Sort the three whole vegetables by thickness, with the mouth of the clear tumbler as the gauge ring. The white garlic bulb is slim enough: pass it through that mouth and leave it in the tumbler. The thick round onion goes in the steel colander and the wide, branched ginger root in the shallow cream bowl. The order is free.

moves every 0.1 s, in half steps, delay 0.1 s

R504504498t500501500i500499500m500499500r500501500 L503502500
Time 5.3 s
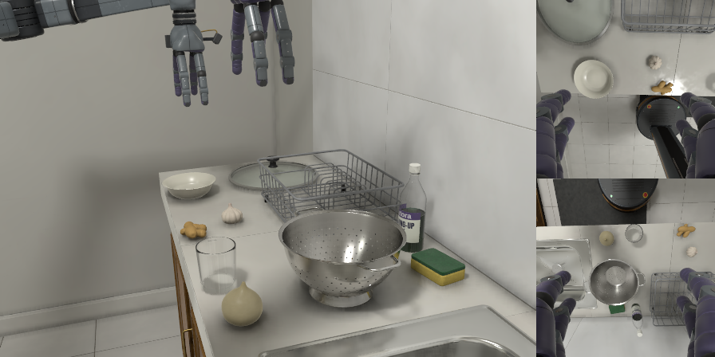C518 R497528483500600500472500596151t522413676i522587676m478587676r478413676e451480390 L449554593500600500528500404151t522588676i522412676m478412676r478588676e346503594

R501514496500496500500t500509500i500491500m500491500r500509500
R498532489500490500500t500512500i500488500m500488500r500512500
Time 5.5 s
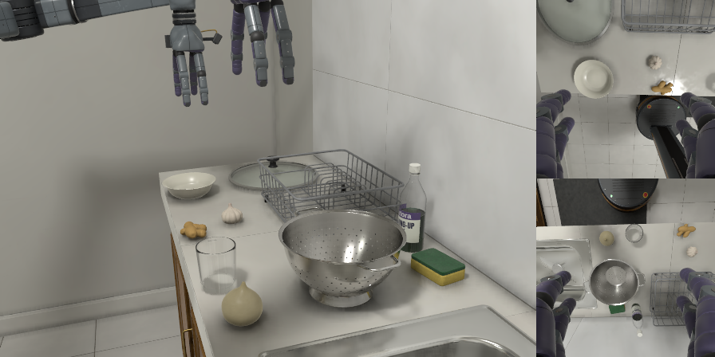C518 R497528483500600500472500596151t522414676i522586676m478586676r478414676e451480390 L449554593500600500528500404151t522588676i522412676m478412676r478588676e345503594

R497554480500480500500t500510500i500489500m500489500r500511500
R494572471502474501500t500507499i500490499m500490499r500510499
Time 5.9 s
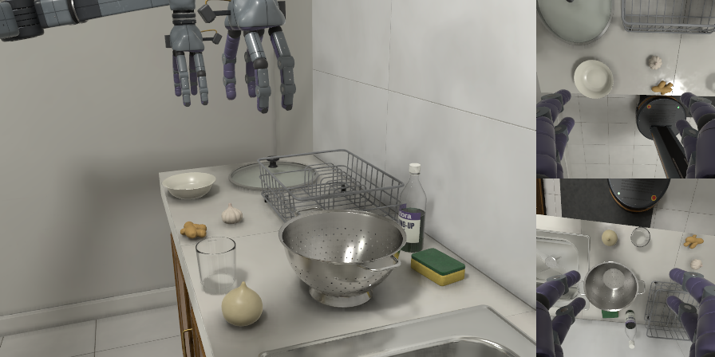C518 R495540478500600500457500590123t522428676i522570676m478570676r478430676e452484384 L449554594500600500528500404151t522588676i522412676m478412676r478588676e345503594

R486600461499464502500t500507500i500488500m500488500r500512500
R487600463500464500500t500508500i500489500m500489500r500511500
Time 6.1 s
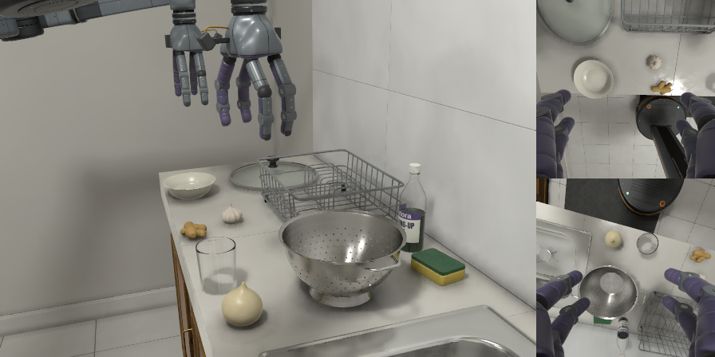C518 R493551474500600500444500583113t522431676i522563676m478563676r478437676e452488379 L449554593500600500528500404151t522588676i522412676m478412676r478588676e345503594

R486600465500464500500t500509500i500490500m500490500r500510500
R486600465500464500500t500509500i500495500m500495500r500505500
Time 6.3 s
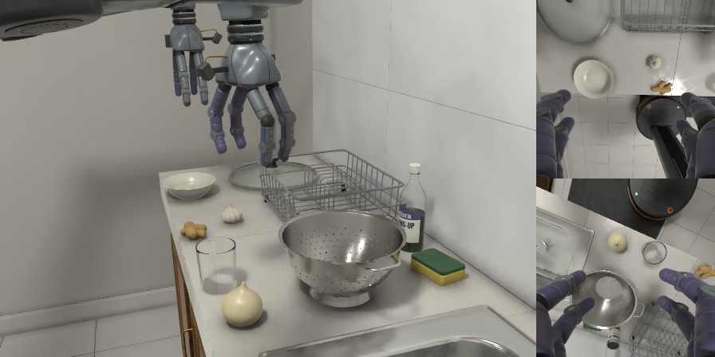C518 R491562470500600500433500574101t522436676i522556676m478556676r478444676e452493374 L449554593500600500528500404151t522588676i522412676m478412676r478588676e345503594

R487602463500464500500t500509500i500497500m500497500r500503500e490528456
R487604463499468502500t500498500i500498500m500498500r500502500e491530464
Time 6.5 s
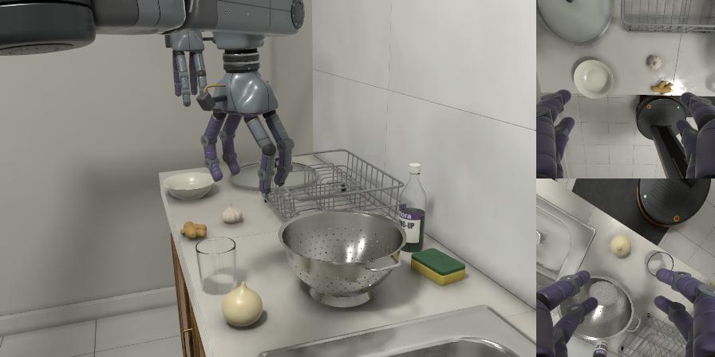C518 R489573466501600500423501564091t522442676i522553676m478553676r478447676e451497369 L449554593500600500528500404151t522588676i522412676m478412676r478588676e345503594

R487604466500472503500t500501500i500491499m500491499r500509499e490528466
R489604467502476501500t500502500i500499500m500499500r500501500e491534469
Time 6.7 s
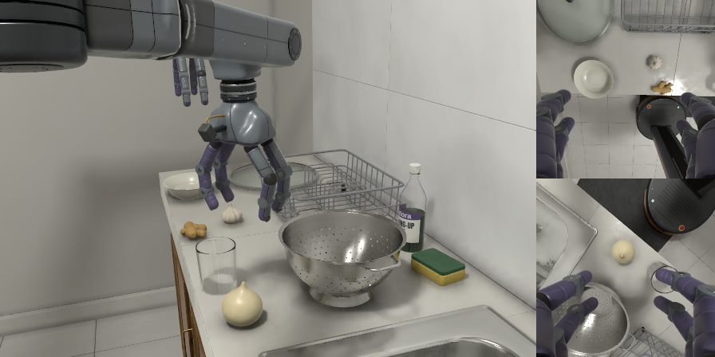C518 R487584462500600499416500554090t522442676i522551676m478551676r478449676e451501366 L449554593500600500528500404151t522588676i522412676m478412676r478588676e345503594

R491596471500480500500t500505500i500502500m500502500r500498500e492532474
R492586477500486500500t500502500i500501500m500501500r500499500e494524481
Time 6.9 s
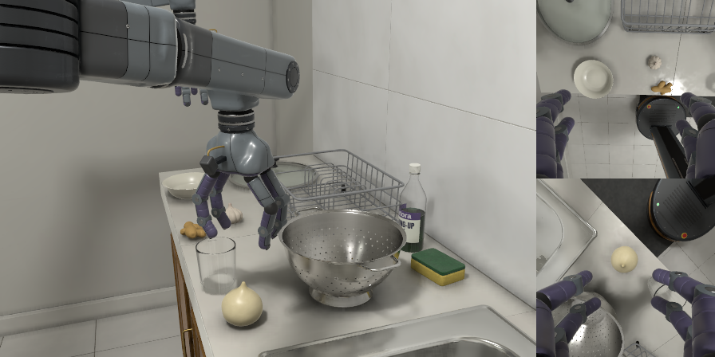C518 R486595458500600500412500547085t522445676i522549676m478549676r478451676e450505364 L449554593500600500528500404151t522588676i522412676m478412676r478588676e345503594

R495568484501492498500t500503500i500502500m500502500r500498500
R498548489501494498500
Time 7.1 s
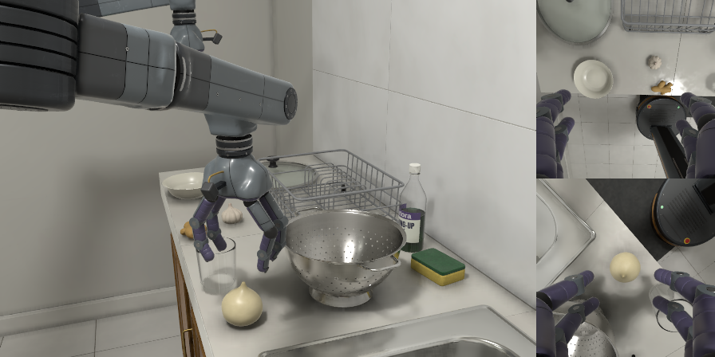C518 R485604456500600500409500542085t522446676i522550676m478550676r478450676e450508362 L449554593500600500528500404151t522588676i522412676m478412676r478588676e345503594

R500526493
R500512497
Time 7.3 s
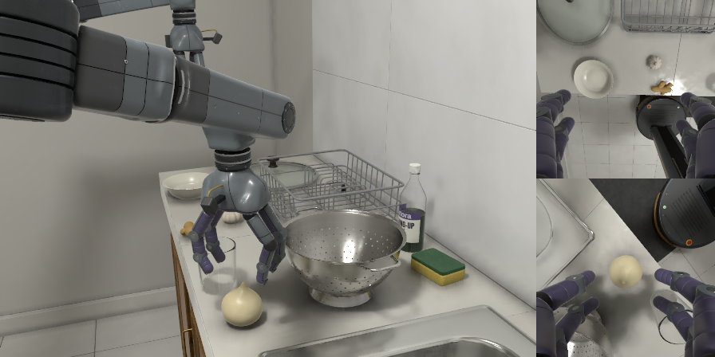C518 R485608455500600500409500540084t522448676i522551676m478551676r478449676e449510362 L449554593500600500528500404151t522588676i522412676m478412676r478588676e345503594

hold
hold
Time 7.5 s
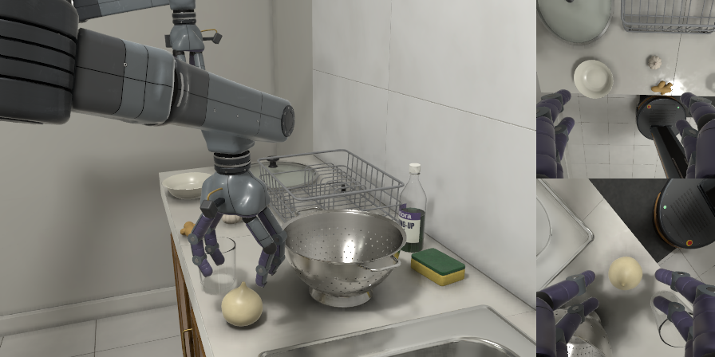C518 R484608455500600500409500540084t522448676i522551676m478551676r478449676e449510361 L449554593500600500528500404151t522588676i522412676m478412676r478588676e345503594

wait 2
R504504501
R506506499
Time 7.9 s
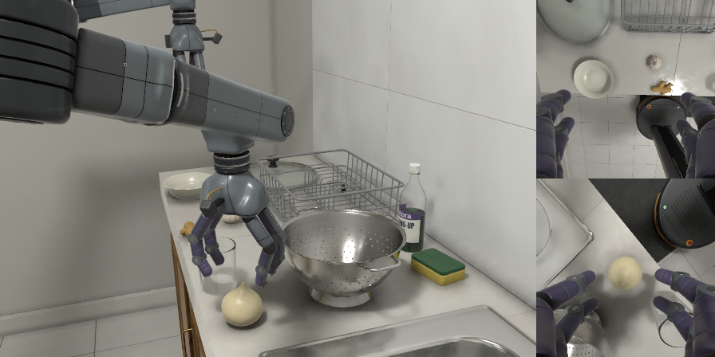C518 R484608455500600500409500541084t522448676i522551676m478551676r478449676e449510361 L449554593500600500528500404151t522588676i522412676m478412676r478588676e345503594

hold
hold
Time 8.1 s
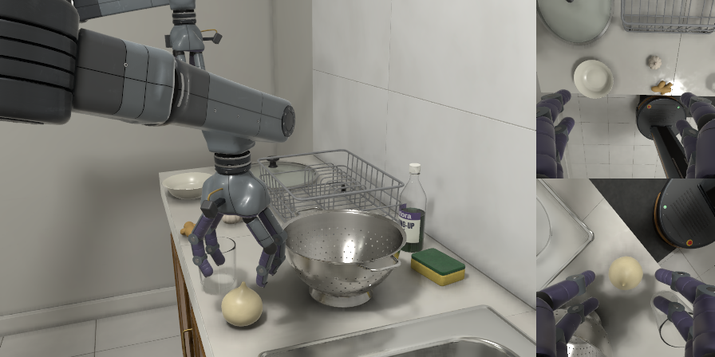C518 R485609455500600500409500541084t522448676i522551676m478551676r478449676e449510361 L449554593500600500528500404151t522588676i522412676m478412676r478588676e345503594

R503506502
R502520501
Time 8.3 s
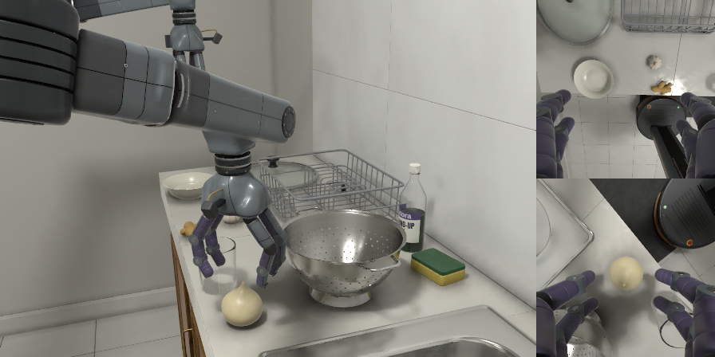C518 R485609455500600500409500541084t522448676i522551676m478551676r478449676e449511361 L449554593500600500528500404151t522588676i522412676m478412676r478588676e345503594

R503536500
R503552500
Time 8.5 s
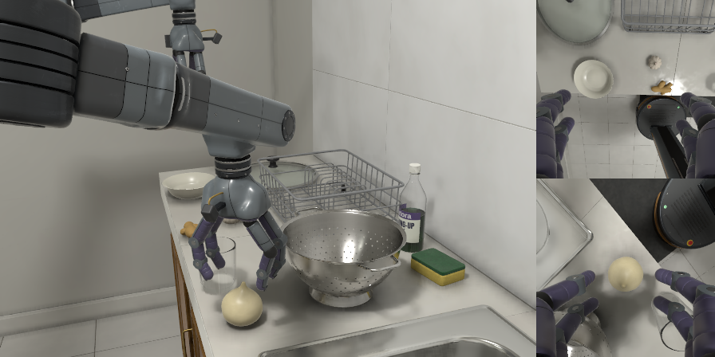C518 R485611455500600500409500541084t522448676i522551676m478551676r478449676e449511362 L449554593500600500528500404151t522588676i522412676m478412676r478588676e345503594

R503560500
R503558500
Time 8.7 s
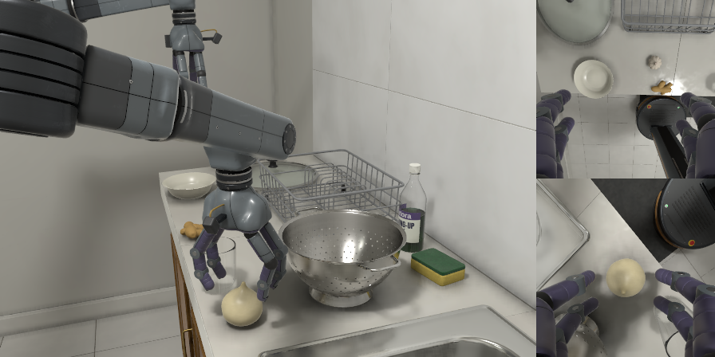C518 R485617455500600500409500541084t522448676i522551676m478551676r478449676e450513363 L449554593500600500528500404151t522588676i522412676m478412676r478588676e345503594

R503548500t500504500i500496500m500496500r500504500
R503538500500500500500t500512500i500488500m500488500r500512500
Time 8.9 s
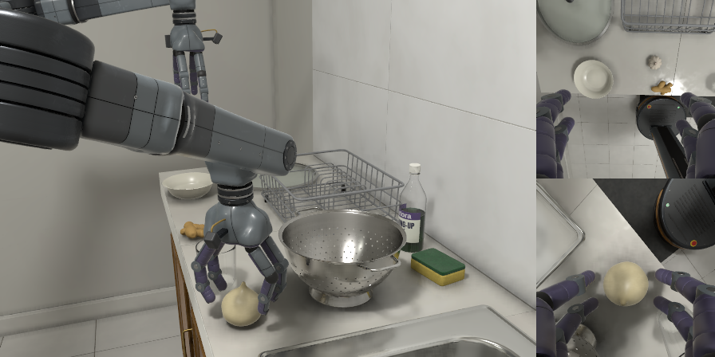C518 R485623455500600500409500541084t522449676i522551676m478551676r478449676e450516364 L449554593500600500528500404151t522588676i522412676m478412676r478588676e345503594

R503530500t500512500i500488500m500488500r500512500
R503518500t500512500i500488500m500488500r500512500
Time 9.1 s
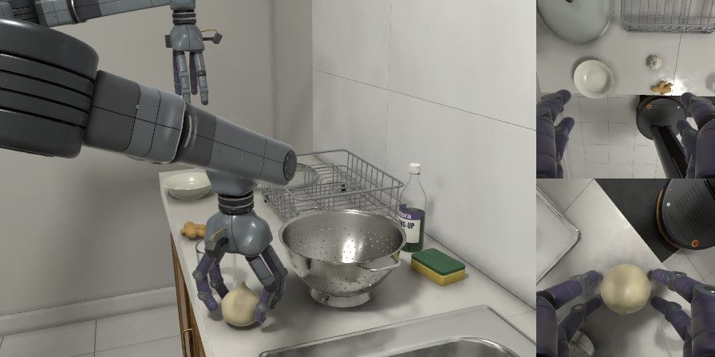C518 R485626455500600500409500541069t522456676i522544676m478544676r478456676e450518365 L449554593500600500528500404151t522588676i522412676m478412676r478588676e345503594

Rt500501500i500498500m500498500r500502500
Rt500504499i500493499m500493499r500507499
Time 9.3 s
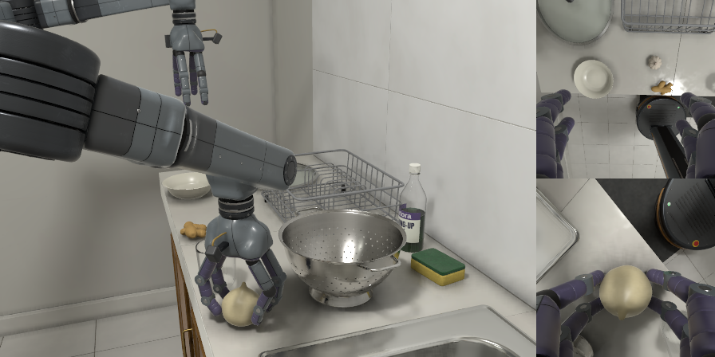C518 R485628455500600500409500541058t522462676i522539676m478539676r478462676e450519366 L449554593500600500528500404151t522588676i522412676m478412676r478588676e345503594

Rt500511497i500485496m500484496r500515496
Rt500517496i500478494m500477494r500522494
hold
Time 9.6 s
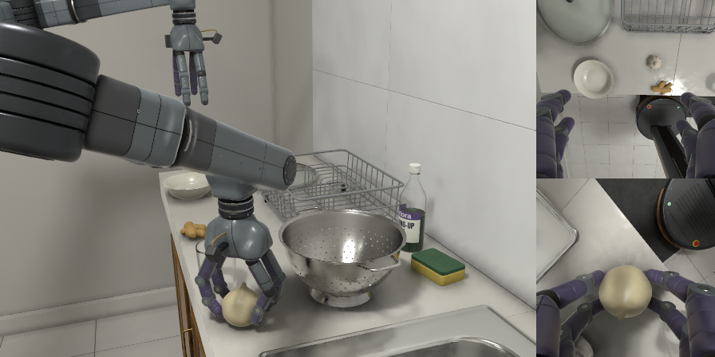C518 R485628455500600500409500541055t522463676i522537675m478538675r478463675e450519366 L449554593500600500528500404151t522588676i522412676m478412676r478588676e345503594

R502498501t500515496
R503482502
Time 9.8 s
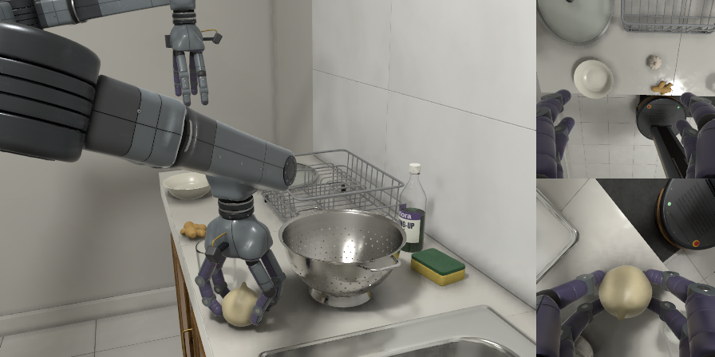C518 R485628455500600500409500541054t522463676i522536675m478537675r478464675e450519366 L449554593500600500528500404151t522588676i522412676m478412676r478588676e345503594

R504460501
R507436500e497462483
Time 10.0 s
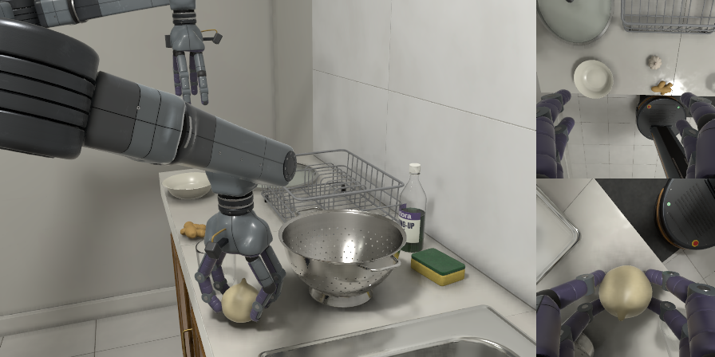C518 R485625455500600500409500541054t523463675i522536675m478537675r478464675e450518365 L449554593500600500528500404151t522588676i522412676m478412676r478588676e345503594

R510416503
R516404509
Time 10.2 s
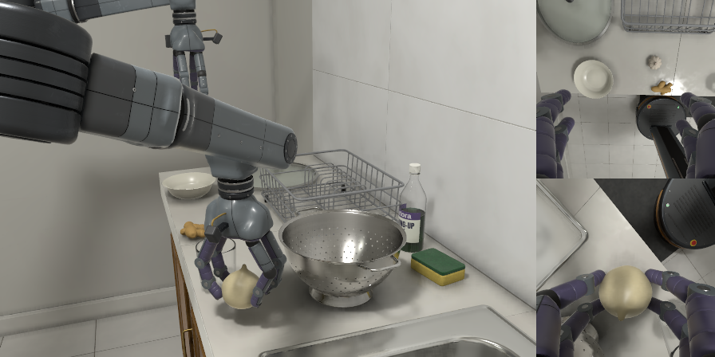C518 R486616455501600500409500541054t523463675i522536675m478537675r478464675e450515364 L449554593500600500528500404151t522588676i522412676m478412676r478588676e345503594

R525402513500500500500
R545410520
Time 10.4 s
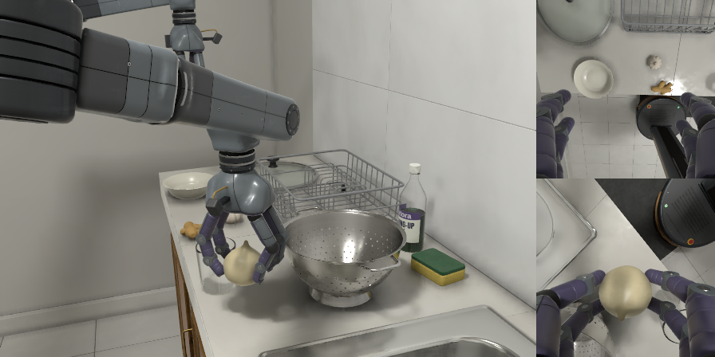C518 R487605456501600500409501541054t523463675i522536675m478537675r478464675e450510363 L449554593500600500528500404151t522588676i522412676m478412676r478588676e345503594

R565426530500500500500
R581450539501500498500 L504504501
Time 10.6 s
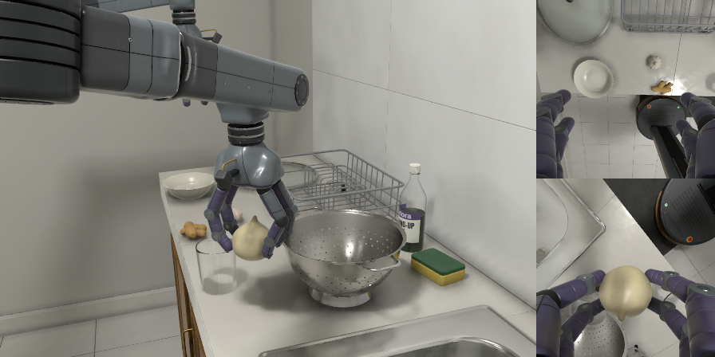C518 R493595458501600500409501541054t523463675i522536675m478537675r478464675e450507364 L448554593500600500528500404151t522588676i522412676m478412676r478588676e345503594

R593470545
R599486547502500497500
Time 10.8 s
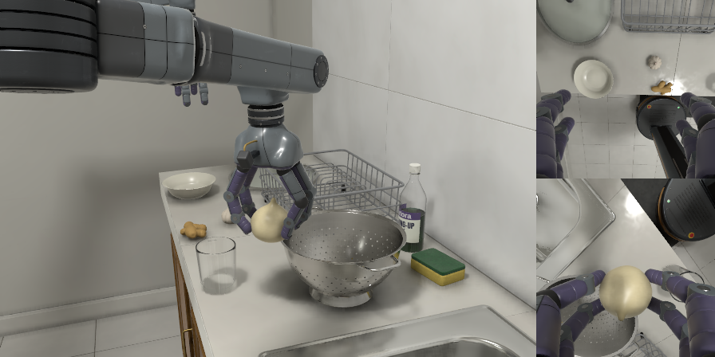C518 R502590463501600501409501541054t523463675i522536675m478537675r478464675e452506369 L449554593500600500528500404151t522588676i522412676m478412676r478588676e345503594

R599500547501500496500
R596520545501500496500
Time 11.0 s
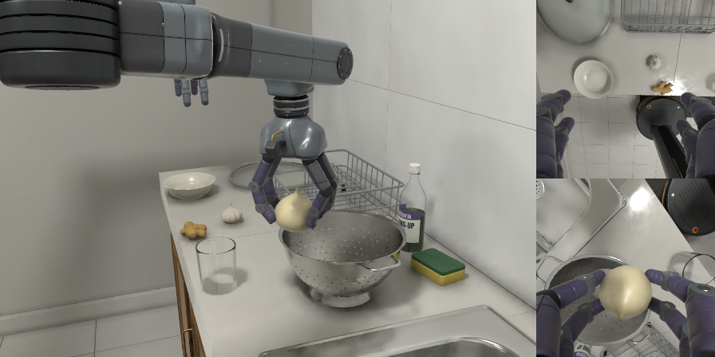C518 R513589468502600501409501541054t523463675i522536675m478537675r478464675e454507378 L449555593500600500528500404151t522588676i522412676m478412676r478588676e345503594

R590538543
R569558530502500494500
